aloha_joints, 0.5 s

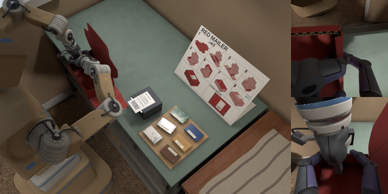R joints 65 -1 -67 73 -40 -11 148, 451 190 855, 19 86 -47, 98 -22 0, 56, tips 0 -37 146, 0 36 147. L joints 105 23 -112 94 -67 1 58, 459 194 783, 15 -3 -99, 22 98 0, 2, tips 0 12 144, 0 -7 144. Torso joints 387. Base. Camera -8 -754 1985, 39 37 -84, 69 -73 0
[1.827, 0.395, -1.953, 1.636, -1.171, 0.026, 1.016, 0.02, 0.000, 0.012, 0.144, 0.000, -0.007, 0.144, 1.139, -0.021, -1.178, 1.271, -0.690, -0.198, 2.579, 0.44, 0.000, -0.037, 0.146, 0.000, 0.036, 0.147, 0.387, 0.000, 0.000, 0.000]

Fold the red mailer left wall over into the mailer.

[1.818, 0.392, -1.957, 1.626, -1.165, 0.022, 1.010, 0.00, 0.000, -0.015, 0.128, 0.000, 0.029, 0.118, 1.111, -0.018, -1.190, 1.249, -0.664, -0.183, 2.541, 0.44, 0.000, -0.037, 0.146, 0.000, 0.036, 0.147, 0.387, 0.000, 0.000, 0.000]
